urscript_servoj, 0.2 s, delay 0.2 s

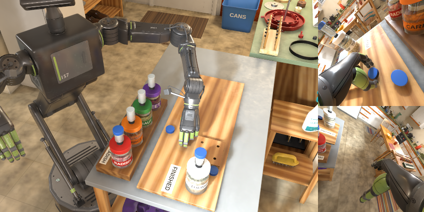R joints 53 83 -12 127 87 -98 39, 359 -351 281, 0 0 -100, 100 0 0, 96, tips 15 -12 123, 21 106 124, 4 106 125, -13 107 122, -28 104 102. L joints 84 54 -97 91 98 -42 -20, 537 219 29, 0 0 -100, -64 77 0, 49, tips 15 -15 124, 24 -79 125, 6 -79 125, -10 -40 66, -22 -39 60. Torso joints 375. Base. Camera 1112 -414 991, -56 48 -68, 65 76 0
servoj([0.9257, 1.4419, -0.2010, 2.2252, 1.5225, -1.7102, 0.6822]) # right
rq_move(0) # right
set_thumb([0.015, -0.012, 0.123]) # right
set_index([0.021, 0.106, 0.124]) # right
set_middle([0.004, 0.106, 0.125]) # right
set_ring([-0.013, 0.107, 0.122]) # right
set_little([-0.028, 0.104, 0.102]) # right
servoj([1.4604, 0.9472, -1.6968, 1.5812, 1.7098, -0.7345, -0.3459]) # left
rq_move(125) # left
set_thumb([0.015, -0.015, 0.124]) # left
set_index([0.024, -0.079, 0.125]) # left
set_middle([0.006, -0.079, 0.125]) # left
set_ring([-0.010, -0.040, 0.066]) # left
set_little([-0.022, -0.039, 0.060]) # left
set_torso([0.375])
set_base([0.000, 0.000, 0.0000])

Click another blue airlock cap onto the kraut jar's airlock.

servoj([0.9269, 1.4398, -0.2024, 2.2244, 1.5208, -1.7117, 0.6820]) # right
servoj([1.4522, 0.9445, -1.6976, 1.5786, 1.7063, -0.7268, -0.3474]) # left
rq_move(139) # left
set_thumb([0.015, -0.020, 0.124]) # left
set_index([0.024, -0.073, 0.125]) # left
set_middle([0.006, -0.073, 0.125]) # left
set_little([-0.021, -0.039, 0.060]) # left
set_base([0.000, 0.000, 0.0001])
